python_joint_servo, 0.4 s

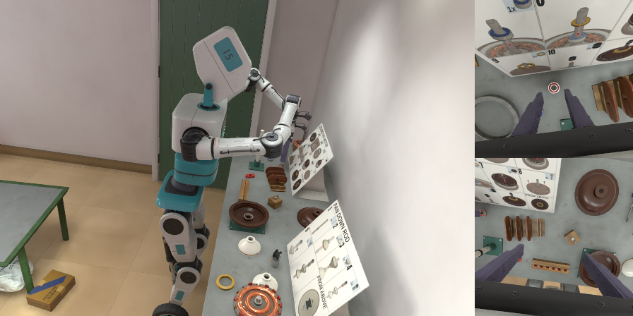R joints 98 0 -74 76 -86 108 -102, 437 51 256, 0 0 -100, 0 -100 0, 128. L joints -55 133 28 91 117 -58 23, 484 376 76, 0 0 -100, 0 -100 0, 46. Torso joints 398. Base. Camera 250 -1458 1024, -1 88 -48, 99 8 11
right.servo_j([1.716, 0.004, -1.290, 1.325, -1.494, 1.877, -1.789])
right.gripper.move(0.128)
left.servo_j([-0.956, 2.324, 0.489, 1.582, 2.048, -1.017, 0.400])
left.gripper.move(0.046)
torso.move(0.398)
base.move(0.000, 0.000, 0.000)

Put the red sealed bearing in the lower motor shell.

right.servo_j([1.716, 0.005, -1.289, 1.327, -1.493, 1.877, -1.788])
left.servo_j([-1.095, 2.349, 0.492, 1.545, 2.018, -0.902, 0.412])
